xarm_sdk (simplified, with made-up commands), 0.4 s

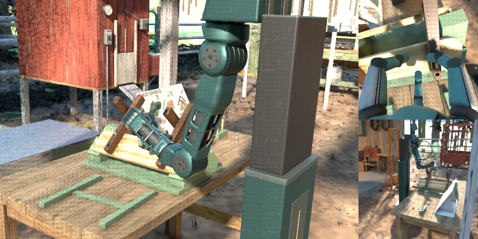R 489 -233 156, 3 -70 -71, -74 47 -49, 46, tips 0 -31 152, 26 15 152, -27 16 152. Base. Camera -493 1002 641, 56 -79 -25, -81 -59 4
arm.set_servo_cartesian([488.7, -232.9, 155.8, -145.5, -30.3, -141.6])
arm.set_gripper_position(263)
arm.move_thumb(0.0, -31.4, 151.9)
arm.move_index(26.4, 15.3, 152.2)
arm.move_middle(-27.3, 15.8, 152.1)
base.move(0.0, 0.0, 0.0)

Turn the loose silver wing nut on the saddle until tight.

arm.set_servo_cartesian([459.1, -228.5, 148.1, -147.4, -32.4, -137.8])
arm.set_gripper_position(270)
arm.move_index(28.2, 16.6, 152.8)
arm.move_middle(-26.7, 15.4, 152.1)
base.move(0.1, 0.0, 0.0)
